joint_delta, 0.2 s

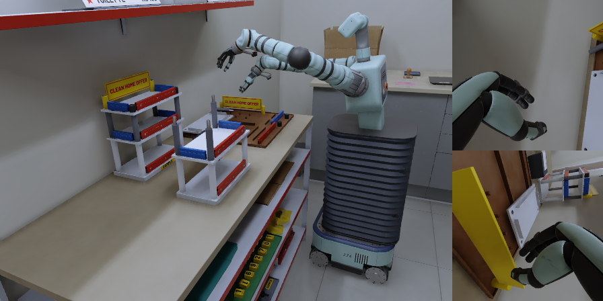R joints 92 22 -53 51 98 -60 -42, 698 53 1016, 56 3 -83, 1 100 4, 20, tips 13 23 104, 18 56 105, 3 56 105. L joints 122 81 -95 79 109 -58 9, 656 359 1205, 38 27 -88, -85 48 -22, 33, tips 12 -17 105, 17 -62 105, 4 -62 105. Torso joints 211. Base. Camera -177 1835 1507, 45 -80 -40, -88 -48 -5

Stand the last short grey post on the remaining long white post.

R516453510427519488427501t500500500i500500500m500500500 L501499500501499499502501t500500500i500500500m500499500 B500500500
